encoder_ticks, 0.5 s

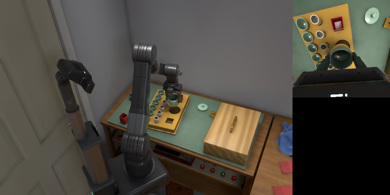R joints -44 43 87 0 50 11, 469 303 147, 0 0 -100, 54 -84 0, 68. Torso joints 493. Base. Camera -276 -917 1445, 31 68 -66, 87 -49 -9
1550,2539,3034,2051,2616,2173,68,493,0,0,2048

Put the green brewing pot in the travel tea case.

1558,2543,3031,2049,2614,2166,62,493,0,0,2048
